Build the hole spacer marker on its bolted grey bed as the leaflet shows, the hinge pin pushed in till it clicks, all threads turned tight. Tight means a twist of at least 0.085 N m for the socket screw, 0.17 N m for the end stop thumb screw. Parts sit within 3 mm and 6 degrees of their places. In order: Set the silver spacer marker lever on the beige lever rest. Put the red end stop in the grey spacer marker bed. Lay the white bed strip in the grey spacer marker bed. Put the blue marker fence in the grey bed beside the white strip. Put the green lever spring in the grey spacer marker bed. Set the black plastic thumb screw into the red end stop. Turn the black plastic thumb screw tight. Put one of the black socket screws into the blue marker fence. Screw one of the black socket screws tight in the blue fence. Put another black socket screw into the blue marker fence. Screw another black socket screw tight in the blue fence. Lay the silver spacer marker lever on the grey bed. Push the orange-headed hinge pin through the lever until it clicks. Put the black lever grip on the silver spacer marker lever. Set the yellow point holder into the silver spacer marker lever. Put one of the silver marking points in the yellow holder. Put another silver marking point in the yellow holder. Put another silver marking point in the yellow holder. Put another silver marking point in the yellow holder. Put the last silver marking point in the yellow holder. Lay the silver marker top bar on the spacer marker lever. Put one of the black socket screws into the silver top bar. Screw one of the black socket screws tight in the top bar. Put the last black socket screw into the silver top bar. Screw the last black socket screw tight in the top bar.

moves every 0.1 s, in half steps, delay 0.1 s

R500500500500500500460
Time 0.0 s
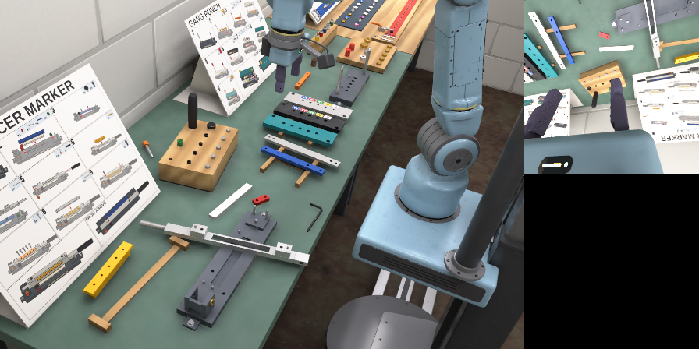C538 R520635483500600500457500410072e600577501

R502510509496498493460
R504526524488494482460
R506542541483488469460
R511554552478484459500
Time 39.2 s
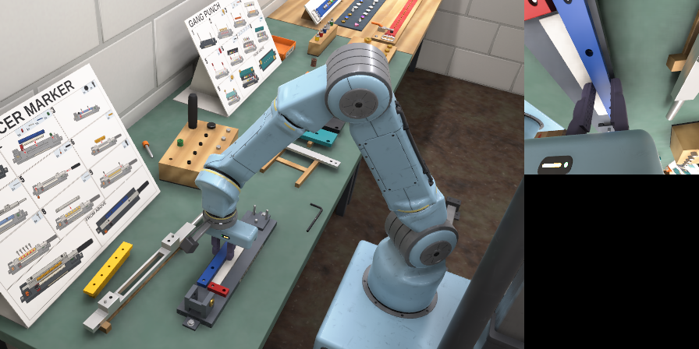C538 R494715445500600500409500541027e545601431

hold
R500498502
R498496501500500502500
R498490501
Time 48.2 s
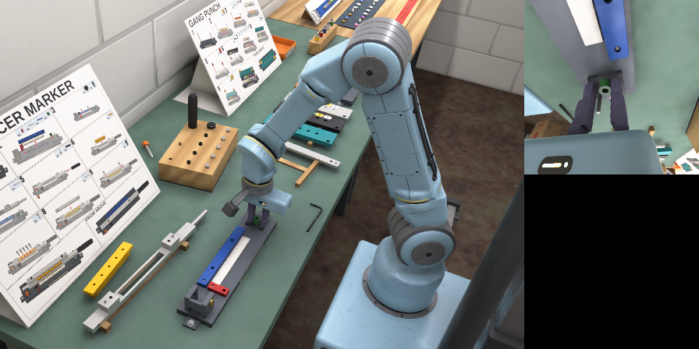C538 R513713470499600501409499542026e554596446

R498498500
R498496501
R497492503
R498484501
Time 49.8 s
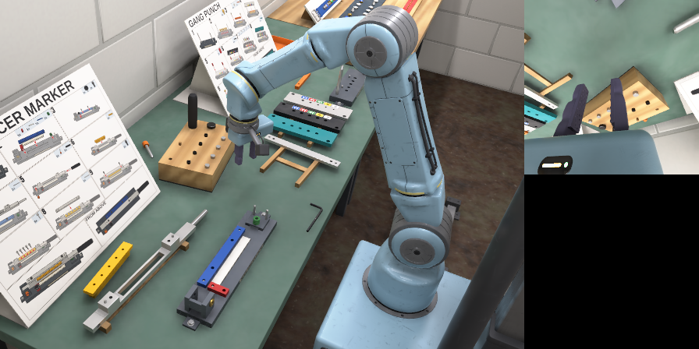C538 R502692500499600500430499429033e558596460

R474504586500414500500
R471506588502412500500
R471506588501412502500
R472508592500410502500
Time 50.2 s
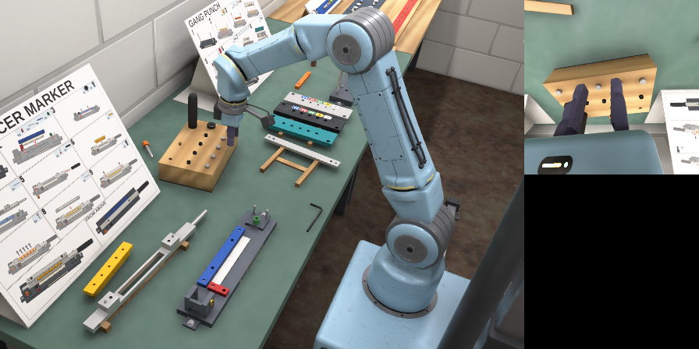C538 R495693521500600500495500400033e551604478

R472508594500422500500
R469508595502436500500
R473506580502462500500
R482504561500486500500
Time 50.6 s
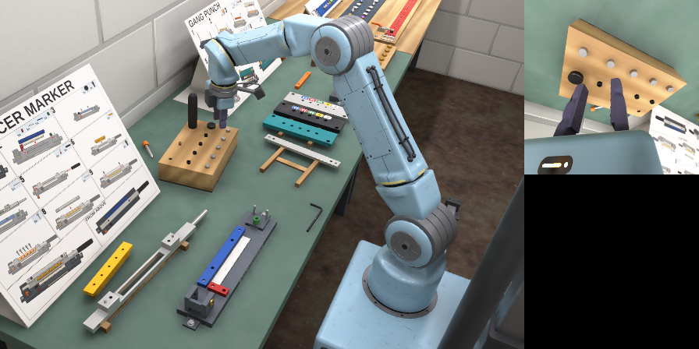C538 R490694539500600500544500410033e547613490

R487500536
hold
hold
hold
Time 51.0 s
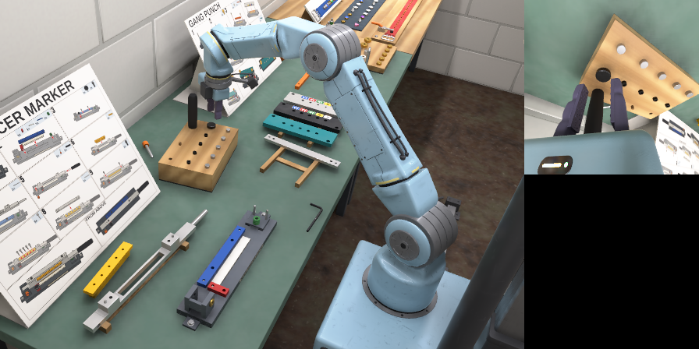C538 R487695548500600500550500413033e545619496

R494512499
R489524495
R489532495
R492530498
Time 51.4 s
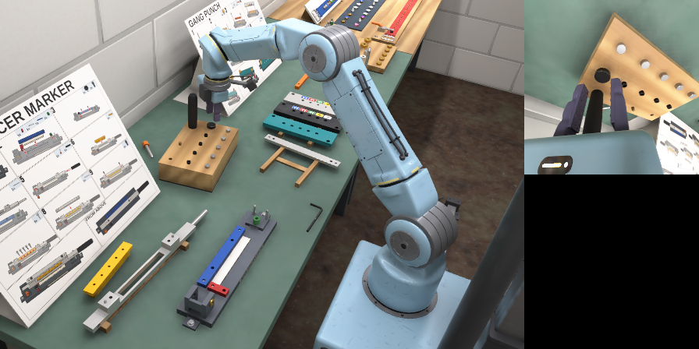C538 R486697548500600500550500413033e544620496

R496526499
R498522500
R500516502
R499508504
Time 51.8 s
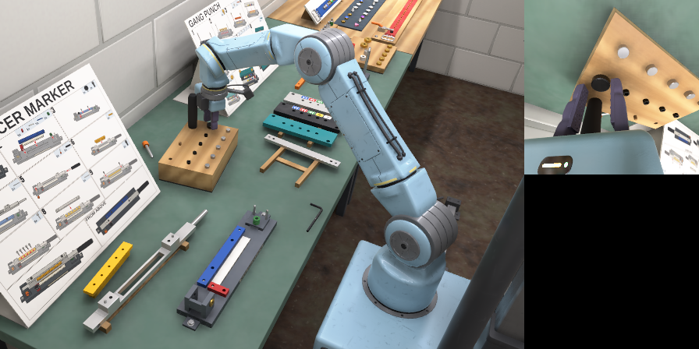C538 R485703547500600500550500413033e542622497

R500502502
hold
R500500500
hold
R500500500500500500467
hold
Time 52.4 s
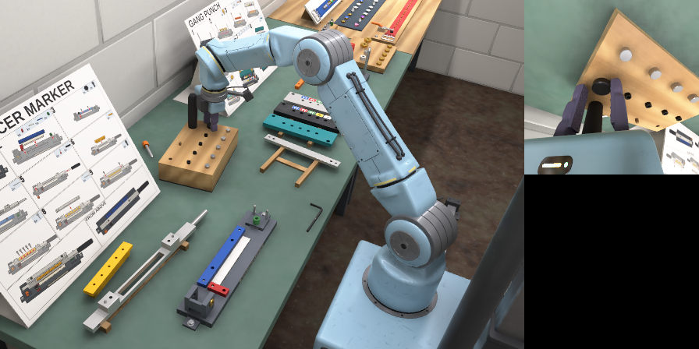C538 R484704548500600500549500413033e542623498

hold
hold
hold
hold
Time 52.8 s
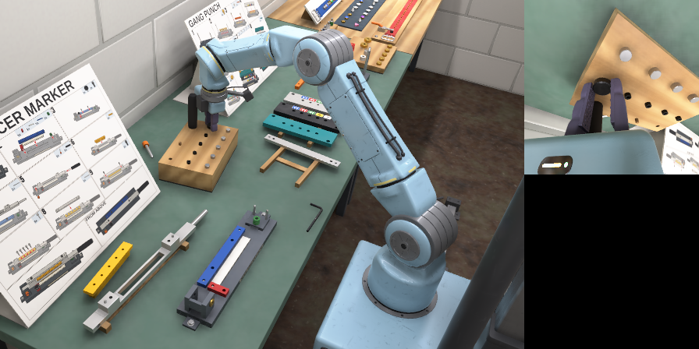C538 R484704548500600500549500413023e542623498

hold
hold
R500494500
R500486500
R500476500
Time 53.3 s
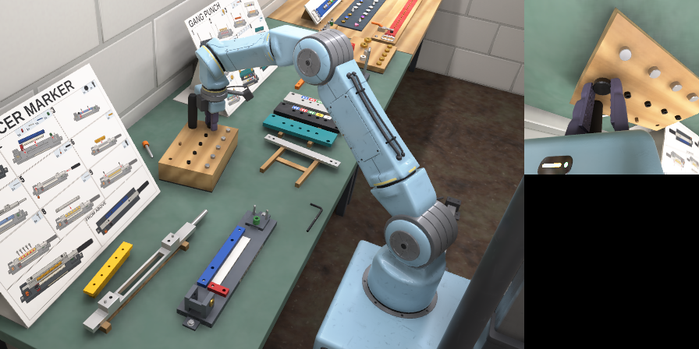C538 R484703548500600500549500413022e542623498

R500468498500496500500
R503454482500478500500
R504448460500456500500
R506454429500436500500
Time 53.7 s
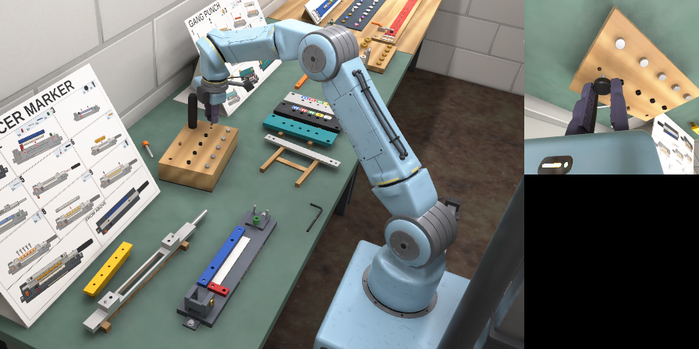C538 R485695545500600500559500419022e544619496

R508468405500424500500
R509480393500418500500
R511490393500418500500
R510498391498418500500
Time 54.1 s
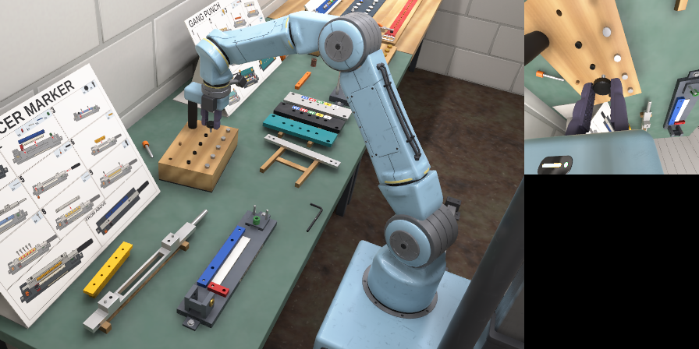C538 R487689525500600501593501464022e551608487

R510500389498418500500
R510504391500418500500
R510506391500418500500
R509508393498420500500
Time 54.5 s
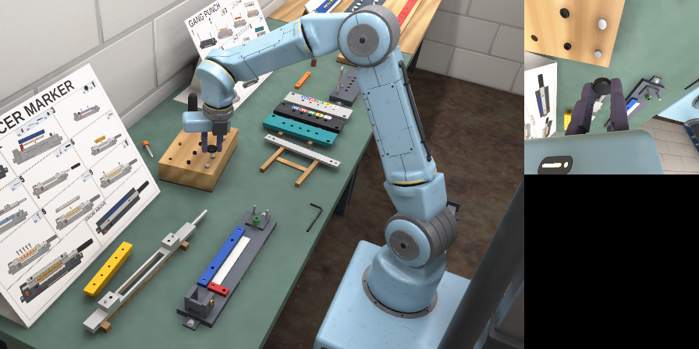C538 R489689501500600501597500526022e558601478

R512512391498418500500
R512514391498416500500
R509514393500418500500
R509516393500420500500
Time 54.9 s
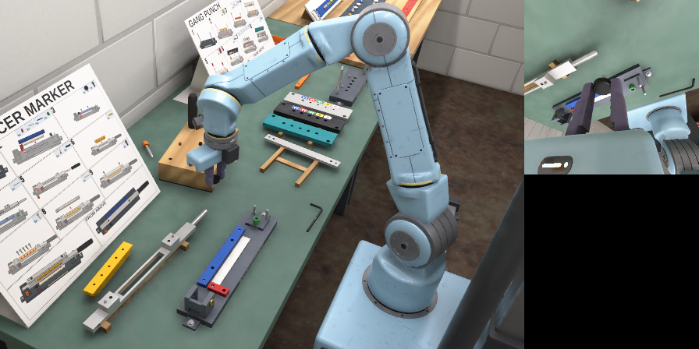C538 R492692477500600500563500577022e561597472

R510520391498418500500e493500496
R509522393498418500500e485512525
R509524393498418500500e474526543
R509524393500420500500e458542557
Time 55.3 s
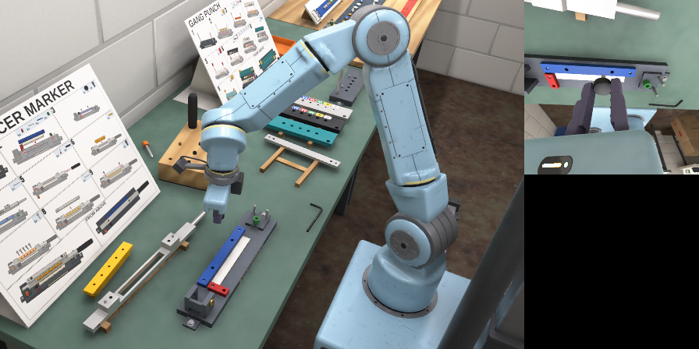C538 R494696454500600500506500600022e559598472

R509526395500424500500e438558563
R507530401498450500500e433548528
R508534405498478500500e438530484
R507530423e453516467
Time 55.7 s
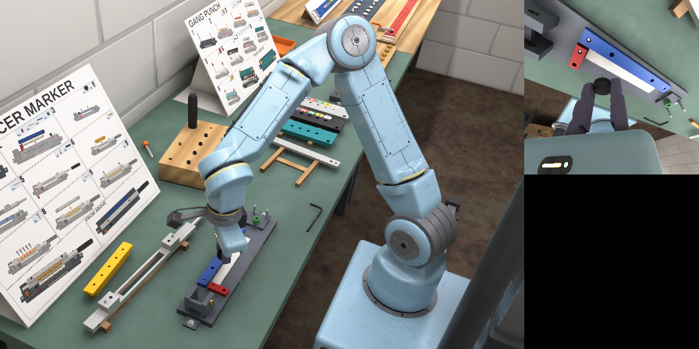C538 R496703431500600500462500592022e547608481

R505524450
R504514476
hold
hold
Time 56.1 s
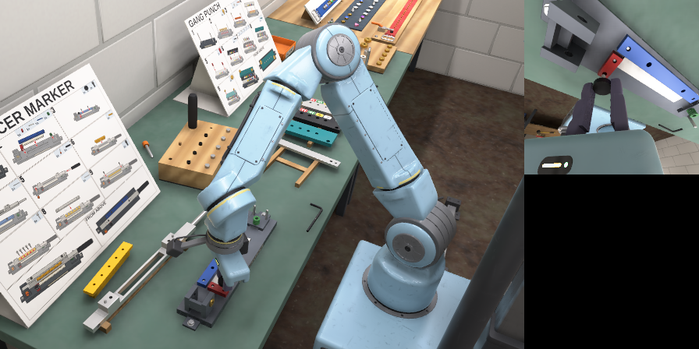C538 R498707422500600500461500592022e539610475

hold
R500502502
R500506502
R500512502
R500516500
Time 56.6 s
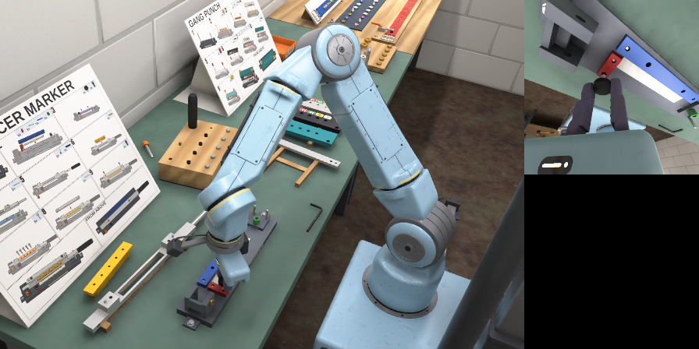C538 R498708422500600499461501592022e539610475

R500518500
R500516500
R500510500
hold
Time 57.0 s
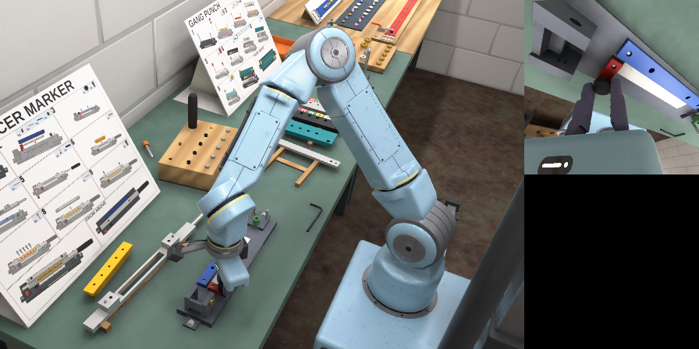C538 R498711422500600499461501592023e537612475

hold
R501502502502534500500
R506502501502568500500
R508502500502590500500e520466454
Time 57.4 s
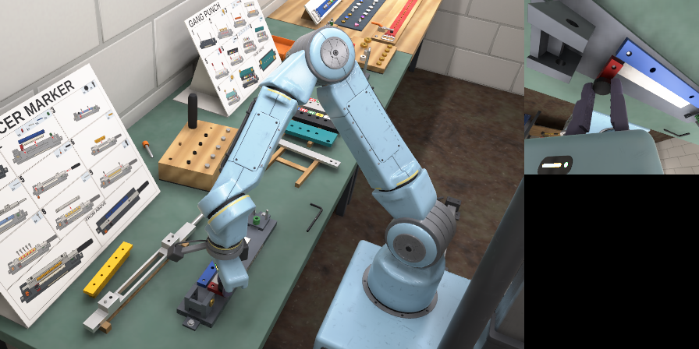C538 R498712422500600499470501596023e537611474

R508502500502604500500e524464446
R509502498502610500500
R507502496502610500500
R506502493502610500500
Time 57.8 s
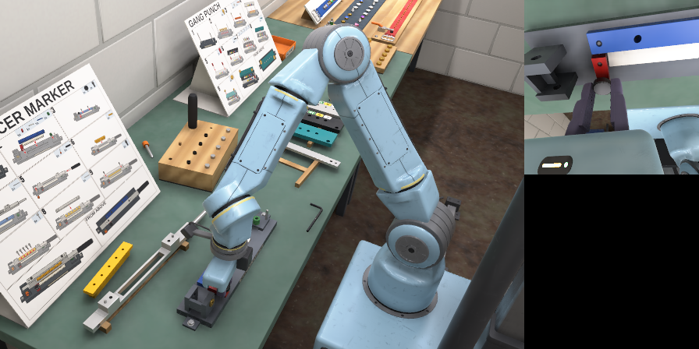C538 R500711422500600499541501591022e542605465

R504502493500608500500
R502502490500610500500
R501502490500612498500
R499502489500616500500
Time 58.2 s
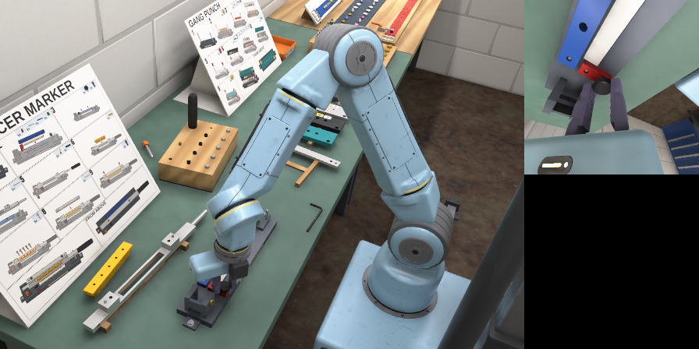C538 R501711420499600499595501531022e545601456

R496502491500616500500
R494502490500612498500
R492502492500614498500
R491502494500616500500
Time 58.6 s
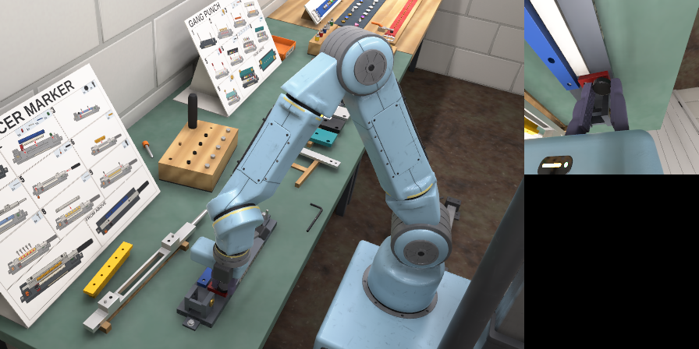C538 R501712417499600500586501448022e547599447

R489502495500614500500
R488502497500614500500
R487502501500616500500
R489502503498614500500
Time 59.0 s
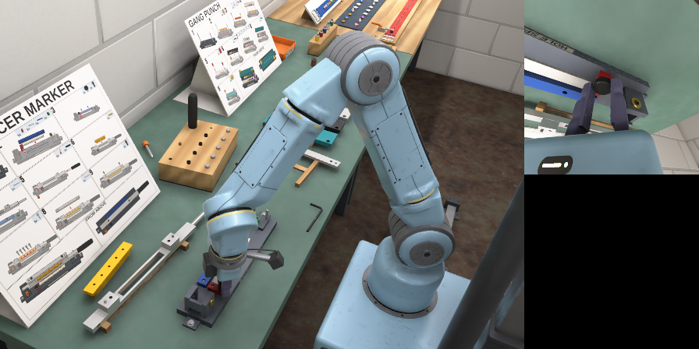C538 R499712416499600500516500401022e548599440

R488502505498614500500
R490502506500614500500
R492502508500614500500
R494502509498612500500
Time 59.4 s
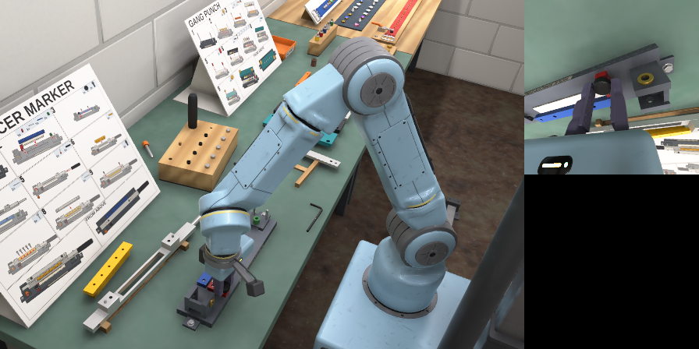C538 R496712417499600500435500424022e548599433

R495502511500614500500
R499502512500614500500
R501502511500614500500
R503502511500612500500
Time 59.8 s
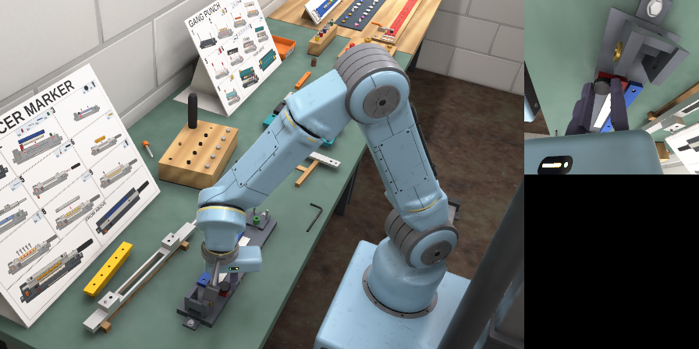C538 R496712419500600500400500500022e549599428

R506502510500614500500
R506502508500612500500
R509502506500614500500e508500475
R509502504500604500500
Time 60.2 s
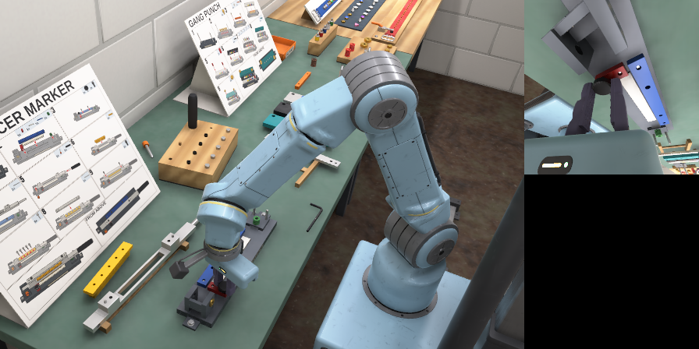C538 R497712421500600500434500575022e551599421

R508502502500590500500
R504502501500556500500
R502502500500524500500
hold
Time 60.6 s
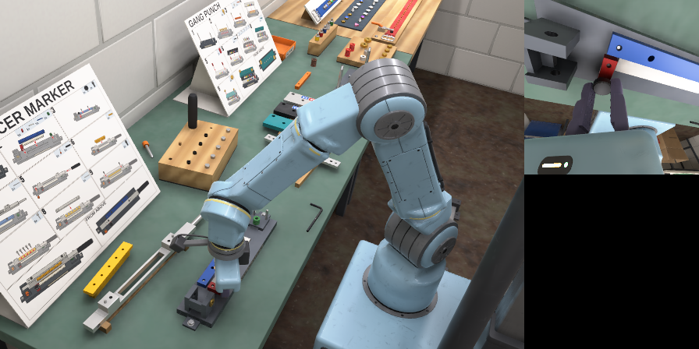C538 R498712422499600500492500600022e553600417

hold
R498502501500498500510
R498502501500498500508
hold
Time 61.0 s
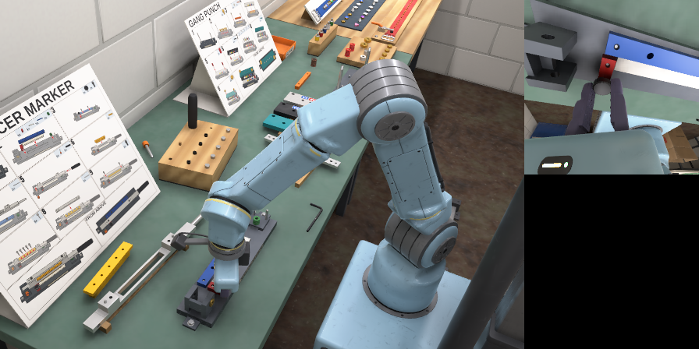C538 R498712422499600500495500600023e553600416

R500500498
R502498500
R501498504
R499498506500490500500
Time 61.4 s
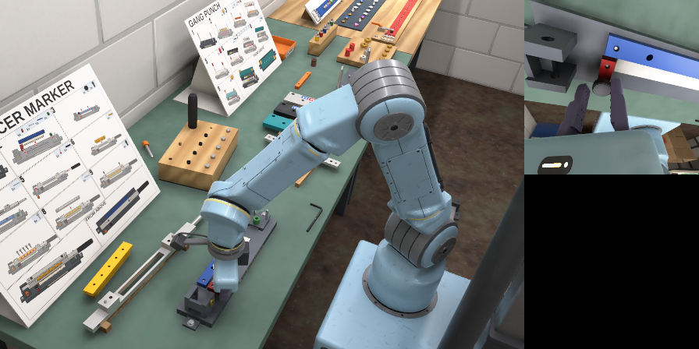C538 R498712422499600500494500600031e553600417

R493500502500460500500
R490500499500430500500
R488500497500406500500
R487500493500392500500
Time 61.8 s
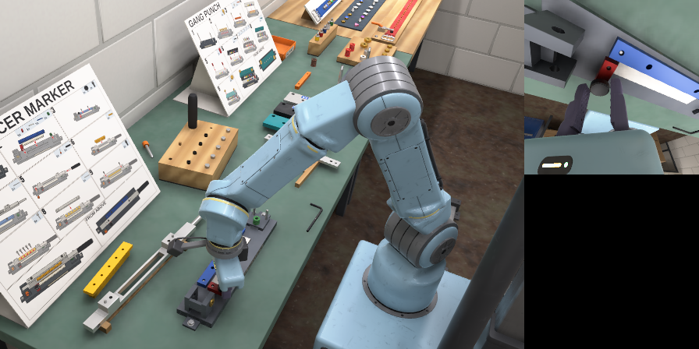C538 R497712423499600500466500594031e552600419

R488500489500386500500
R491500487500384500500
R495500486500388500500
R498500485500388500500
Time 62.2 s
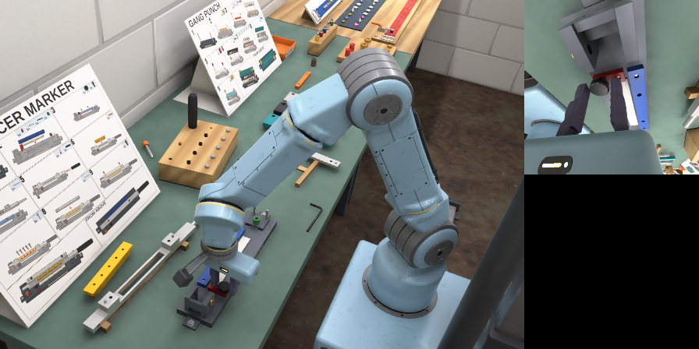C538 R495712421500600500408500538031e549599425

R500500485500388500500
R503500486500388500500
R507500487500388500500
R511500488500388500500
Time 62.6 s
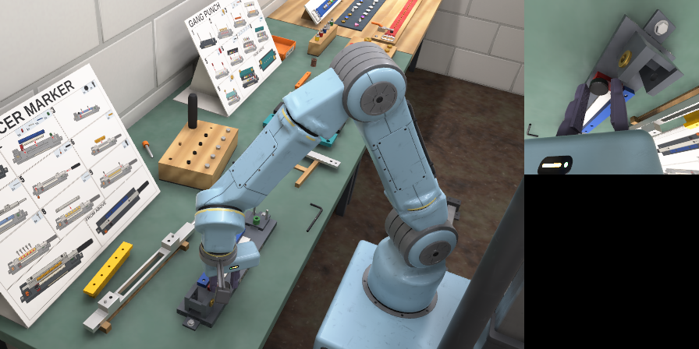C538 R495711418499600500411499455031e548599431

R513500491500386500500
R512500495500388500500
R513500497500386500500
R515500500500386500500
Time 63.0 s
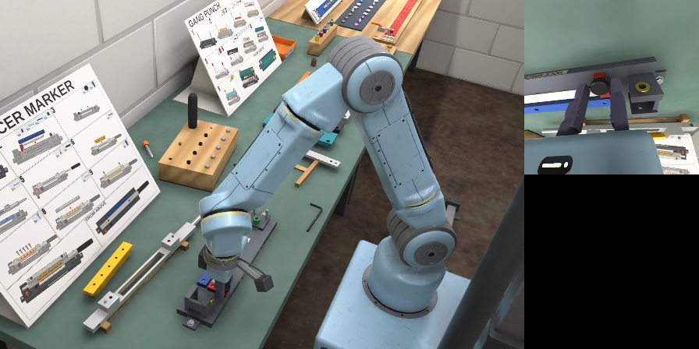C538 R497711416499600500474500403031e548599436

R516500502500388500500e497500536
R513500505500386500500e496502540
R512502509500386500500
R510502511500388500500
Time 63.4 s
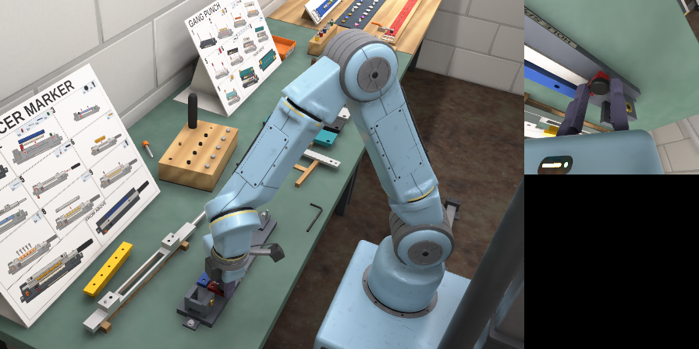C538 R500711416500600500557500418031e547599444

R507500514500388500500
R504500516500388500500
R502500515500388500500
R498500514500388500500
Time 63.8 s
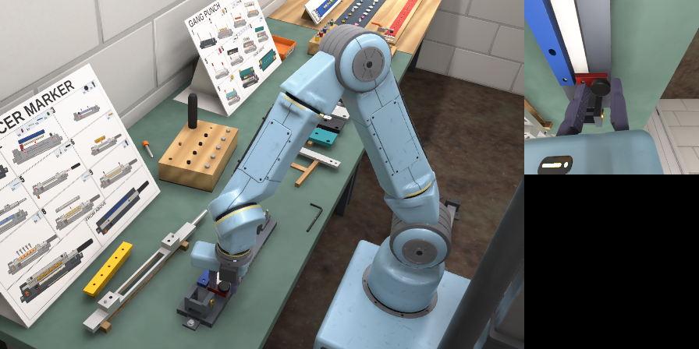C538 R502712419500600500600500499031e546600454

R495500513500388500500
R493500513500390500500
R491500510500392500500
R490500508500392500500
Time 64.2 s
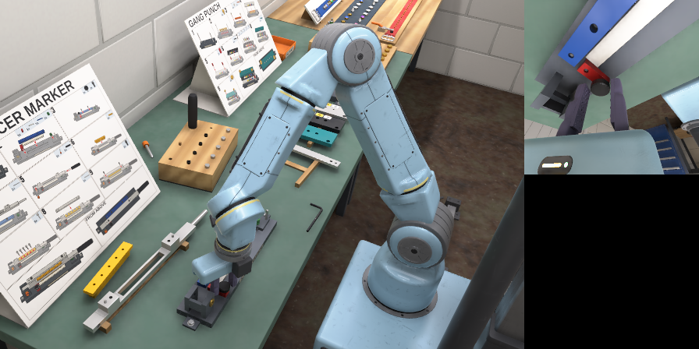C538 R501712422499600500575500566031e544603461

R488500505500394500500
R487500503500394498500e476534552
R488500499500404498500e471540555
R488502497498420500500
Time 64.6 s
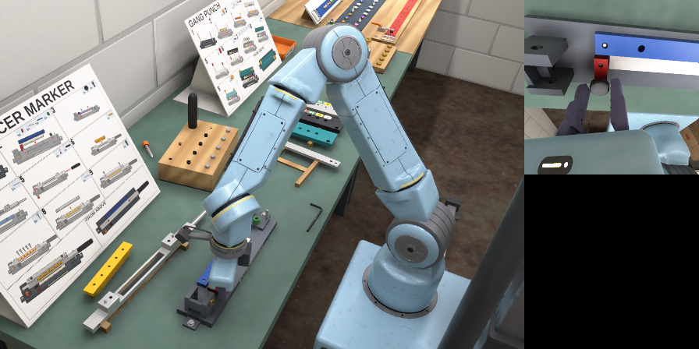C538 R499711423500600500503500600031e540608470

R495502495498450500500
R499500498500482500500
hold
hold
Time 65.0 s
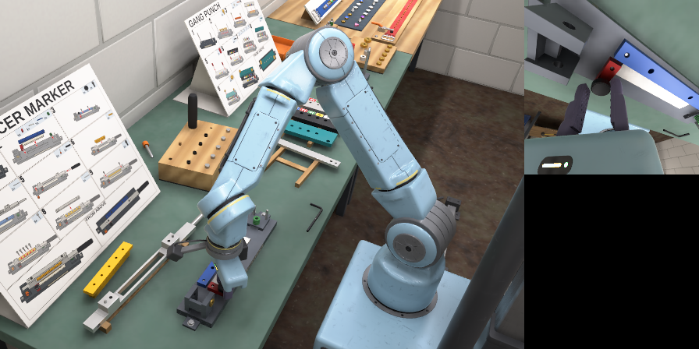C538 R497712422500600500464500593031e537612475

R500500500500500500470
hold
hold
hold
